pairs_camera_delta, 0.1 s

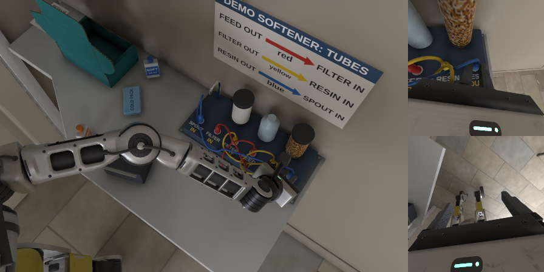R -42 407 619, 1 44 90, 16 89 -43, 110. L 236 109 998, 57 -12 81, 64 69 -34, 15. Base. Camera 1005, 0 -44 -90

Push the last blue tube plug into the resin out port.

R: position x=+2 y=+0 z=+1 rotation rx=-0.1 ry=-0.1 rz=+0.1 | L: position x=+0 y=+6 z=+13 rotation rx=-0.7 ry=-0.9 rz=+0.6 grip=-15 | base forward=+0 left=+0 turn_left=+0.0
